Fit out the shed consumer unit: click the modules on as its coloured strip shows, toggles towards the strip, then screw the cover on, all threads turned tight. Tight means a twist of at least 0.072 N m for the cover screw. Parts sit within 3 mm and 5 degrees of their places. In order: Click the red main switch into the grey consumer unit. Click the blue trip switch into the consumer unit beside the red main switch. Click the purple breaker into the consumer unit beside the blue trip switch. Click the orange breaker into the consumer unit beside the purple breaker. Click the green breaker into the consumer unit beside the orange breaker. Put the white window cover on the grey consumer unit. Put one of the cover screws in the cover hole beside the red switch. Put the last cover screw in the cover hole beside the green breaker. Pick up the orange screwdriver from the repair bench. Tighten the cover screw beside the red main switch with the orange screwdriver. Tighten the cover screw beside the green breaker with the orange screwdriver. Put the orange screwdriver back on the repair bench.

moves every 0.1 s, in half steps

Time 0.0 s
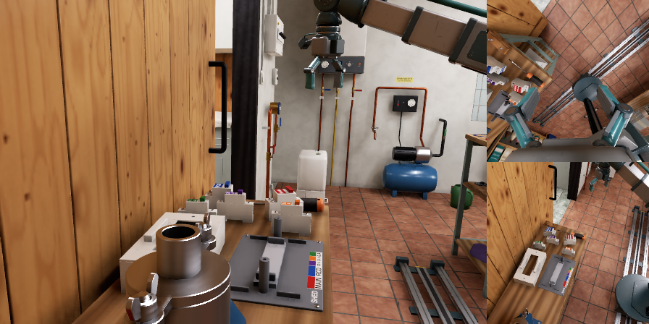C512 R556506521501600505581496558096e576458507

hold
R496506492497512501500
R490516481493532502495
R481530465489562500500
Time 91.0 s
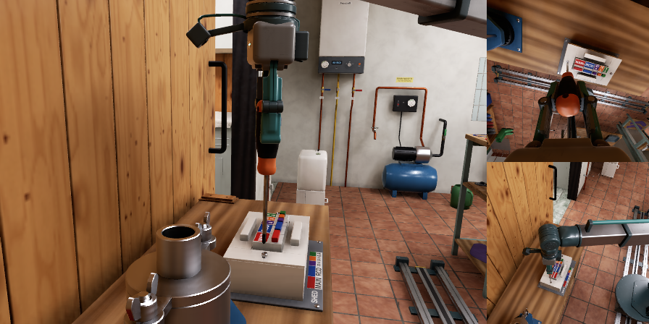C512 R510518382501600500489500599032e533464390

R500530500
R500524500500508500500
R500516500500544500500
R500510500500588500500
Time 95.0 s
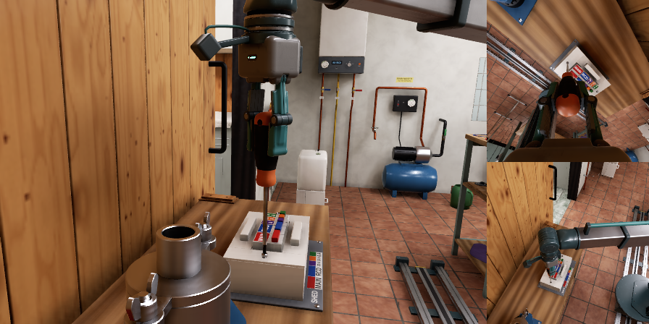C512 R510522382501600501436500577032e533467390

R502494501500366500500
R503498499500350500500
R501500498498346499500
R501500498498346499500
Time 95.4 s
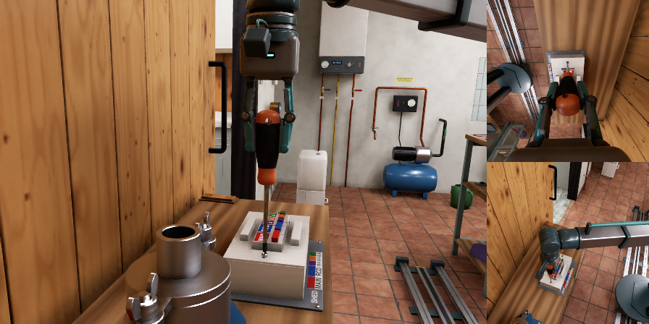C512 R510521381500600501400500508032e533467389

R500500500498344499500
R500500500500344500500
R500500500500344500500
R502500501500344500500
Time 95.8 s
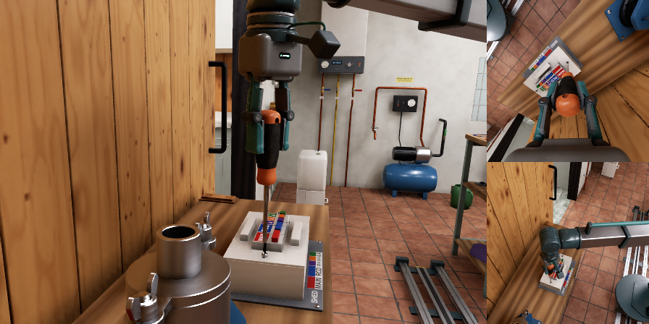C512 R510521381500600500429500430032e534467390

R502500501500344500500
R501500503498344499500
R499500502498344499500
R499500502498344499500
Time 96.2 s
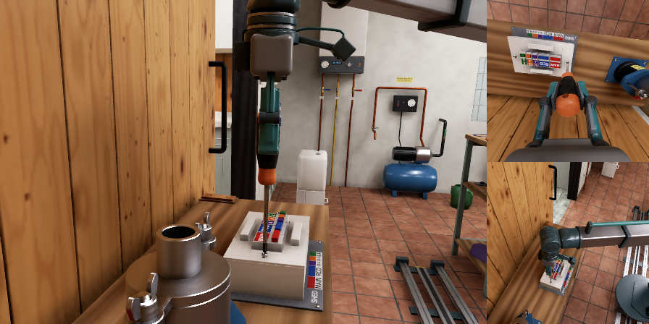C512 R510521382500600499507499400032e534467390

R500500500500344500500
R500500500499344502500
R500500500499344502500
R500500500500344500500
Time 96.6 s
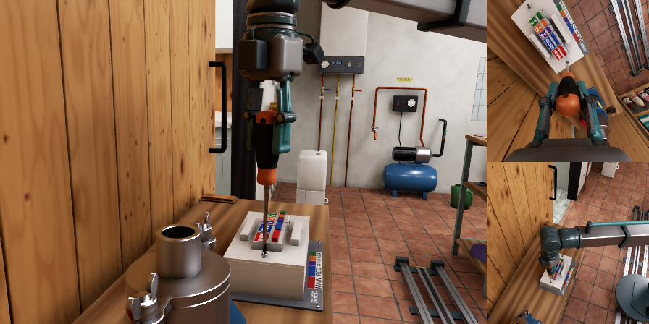C512 R510521382500600499580499440032e533467391

R499500502500344500500
R497500501500344500500
R498500499500344500500
R500502500500352500500
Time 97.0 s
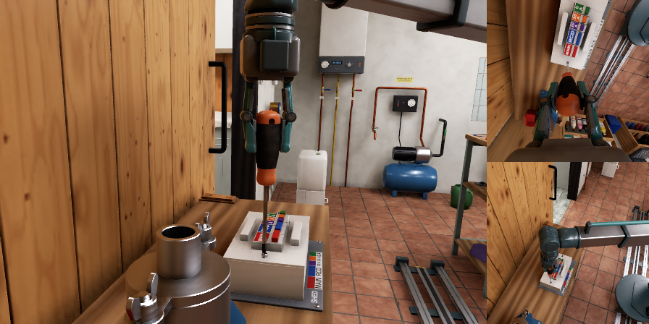C512 R510521382501600499598499522032e533467391

R500508500500392500500
R500514500500446500500
R500512500500522500500
R500510500500586500500
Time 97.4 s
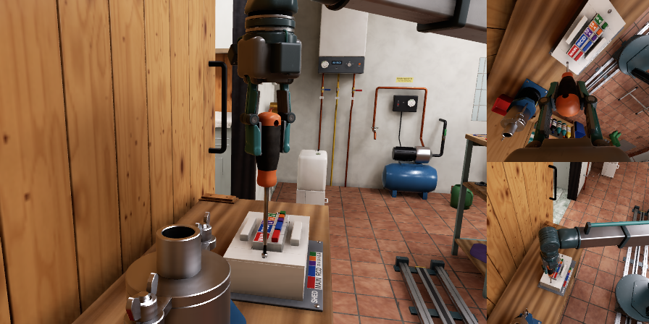C512 R510522382501600500589499545032e533468390

R500510500500630500500
R500510500500648500500
R500510500500656500500
R498510499500658500500
